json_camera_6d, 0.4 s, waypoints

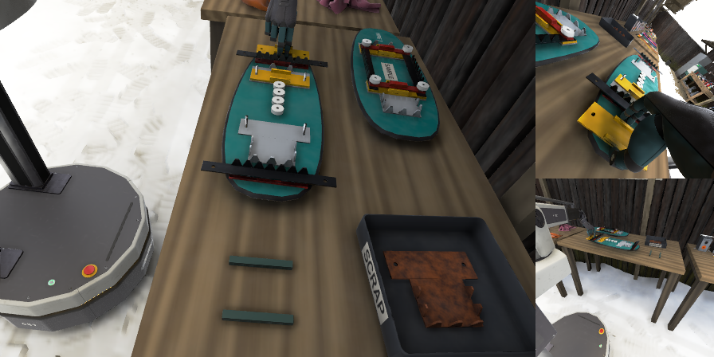R 44 -357 926, -10 67 73, -8 73 -68, 51, tips 15 15 122, 23 82 123, 6 79 123, -8 31 78, -18 32 71. Base. Camera 1338, 10 -67 -73
{"arm": {"position": [0.044, -0.357, 0.926], "rotation": [0.992, 0.128, 0.019, -0.081, 0.729, -0.680], "gripper": 0.051, "thumb": [0.015, 0.015, 0.122], "index": [0.023, 0.082, 0.123], "middle": [0.006, 0.079, 0.123], "ring": [-0.008, 0.031, 0.078], "little": [-0.018, 0.032, 0.071]}, "base": [0.000, 0.000, 0.000]}

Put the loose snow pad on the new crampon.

{"arm": {"position": [0.044, -0.357, 0.926], "rotation": [0.992, 0.128, 0.020, -0.081, 0.729, -0.680], "gripper": 0.043, "thumb": [0.015, 0.018, 0.122], "index": [0.023, 0.080, 0.123], "middle": [0.006, 0.073, 0.123], "ring": [-0.008, 0.032, 0.077], "little": [-0.018, 0.033, 0.071]}, "base": [0.000, 0.000, 0.000]}
